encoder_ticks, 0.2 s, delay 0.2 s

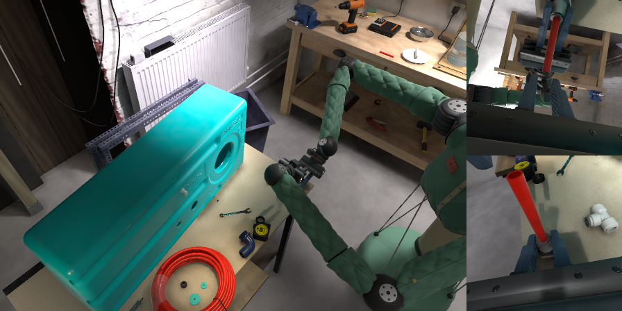R joints 82 61 -100 129 -156 33 62, 708 -142 38, 66 56 -50, 65 -76 0, 22. L joints 76 20 -73 85 134 -85 104, 714 -138 153, -66 -56 -50, 64 -77 1, 22. Torso joints 534. Camera 1086 730 1209, -7 -67 -74, -100 8 2
2976,2747,905,3516,270,2422,2752,22,2912,2280,1212,3018,3569,1080,3230,22,534

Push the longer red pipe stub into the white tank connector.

2976,2747,905,3516,270,2422,2752,0,2912,2280,1212,3018,3569,1080,3231,0,533
